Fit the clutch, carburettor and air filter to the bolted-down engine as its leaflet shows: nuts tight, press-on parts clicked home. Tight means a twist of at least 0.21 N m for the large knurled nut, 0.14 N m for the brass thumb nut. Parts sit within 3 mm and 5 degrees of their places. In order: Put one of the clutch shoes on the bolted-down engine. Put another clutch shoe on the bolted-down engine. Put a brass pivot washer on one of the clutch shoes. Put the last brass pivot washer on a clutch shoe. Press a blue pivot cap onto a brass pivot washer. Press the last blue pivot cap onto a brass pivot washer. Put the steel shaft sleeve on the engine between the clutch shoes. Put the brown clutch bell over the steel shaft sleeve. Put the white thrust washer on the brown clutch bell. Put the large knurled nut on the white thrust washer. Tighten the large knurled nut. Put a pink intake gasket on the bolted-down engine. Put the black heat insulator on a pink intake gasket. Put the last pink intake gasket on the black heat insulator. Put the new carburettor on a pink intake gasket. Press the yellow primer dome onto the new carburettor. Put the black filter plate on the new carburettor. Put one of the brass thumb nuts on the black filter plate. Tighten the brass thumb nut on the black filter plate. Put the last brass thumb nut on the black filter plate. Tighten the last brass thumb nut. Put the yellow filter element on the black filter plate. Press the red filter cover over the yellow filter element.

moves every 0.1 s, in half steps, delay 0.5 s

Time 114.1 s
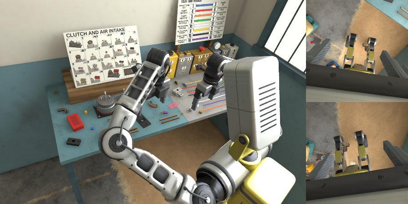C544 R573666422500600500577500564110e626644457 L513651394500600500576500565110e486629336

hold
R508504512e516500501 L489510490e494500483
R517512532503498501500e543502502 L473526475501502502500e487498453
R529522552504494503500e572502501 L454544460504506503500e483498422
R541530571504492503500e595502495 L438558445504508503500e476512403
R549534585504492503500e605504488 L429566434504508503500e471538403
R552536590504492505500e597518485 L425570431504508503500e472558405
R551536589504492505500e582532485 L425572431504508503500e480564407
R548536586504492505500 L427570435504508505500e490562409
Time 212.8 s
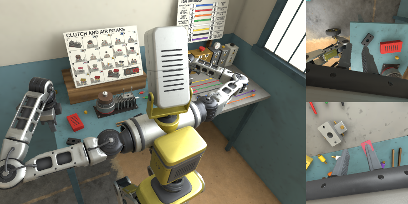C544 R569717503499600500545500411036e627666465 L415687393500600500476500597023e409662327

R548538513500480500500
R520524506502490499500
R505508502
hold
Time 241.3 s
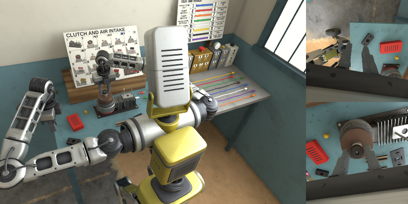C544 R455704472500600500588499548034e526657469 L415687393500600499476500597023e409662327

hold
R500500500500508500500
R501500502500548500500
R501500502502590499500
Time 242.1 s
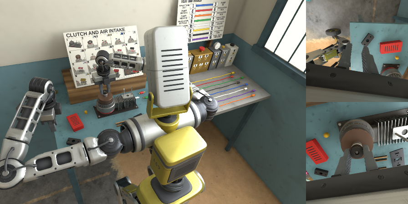C544 R455704472500600500588500547027e526657469 L415687393500600500476500597023e409662327

R501500502500614500500
R501500502500612500500
R501500502500612500500
R501500502499614498500
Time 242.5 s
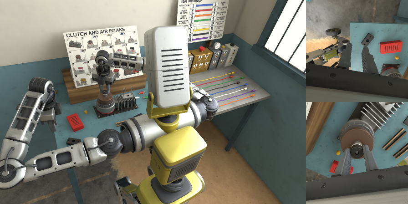C544 R455704472501600500593499464027e526657469 L415687393500600500476500597023e409662327

R500500500499614498500
R500500500502612499500e500506500
R500500500502612499500
R500500500500614500500
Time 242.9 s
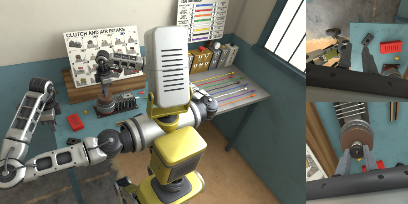C544 R455704472500600499544499410027e526656469 L415687393500600500476500597023e409662327

R500502500500614500500
R500502500500612500500
R500502500500612500500
R500502500500614500500
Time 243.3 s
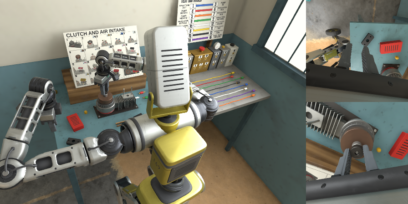C544 R455704472500600499461499408027e526657469 L415687393500600499476500597023e409662327

R500502500500614500500
R500502500500612500500
R500502500500612500500
R500502500500606500515
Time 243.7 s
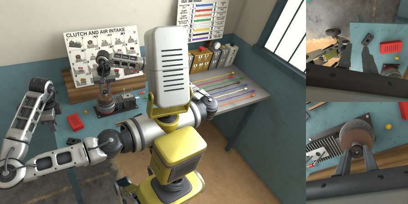C544 R455704472500600499402499480027e526657469 L415687393500600500476500597023e409662327

R500502500500566500507
hold
R500500500500504500500
R500498500500492500500
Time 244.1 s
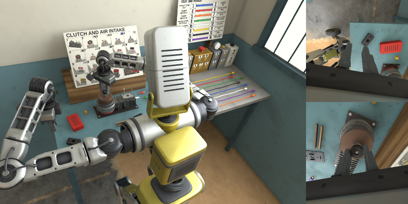C544 R455704472499600500415499552027e527656469 L415687393500600500476500597023e409662327

R500498500500452500500
R500498500500410500500
R500500500500390500500
R500500500500386500500
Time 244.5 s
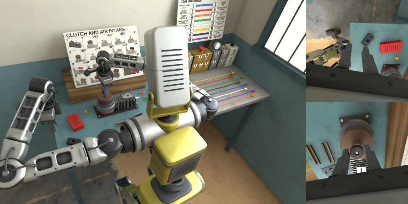C544 R455704472499600500451499587034e527656469 L415687393500600499476501597023e409662327

R500500500500386500500
R500500500500386500500
R500500500500386500500
R500500500500388500500
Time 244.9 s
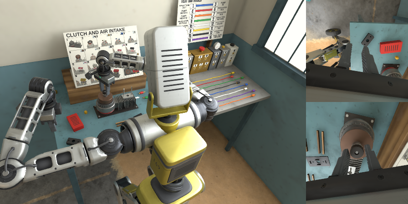C544 R455704472499600500417499556034e527656469 L415687393500600499476500597023e409662327

R500500500500388500500
R500500500500386500500
R500500500500386500500
R500500500500386500500
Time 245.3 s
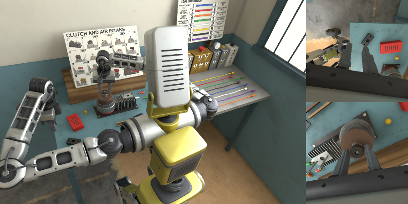C544 R455704472500600499404500474034e527657469 L415687393500600499476500597023e409662327

R500500500500386500500
R500500500498388501500
R500500500498388501500
R500500500500386500500
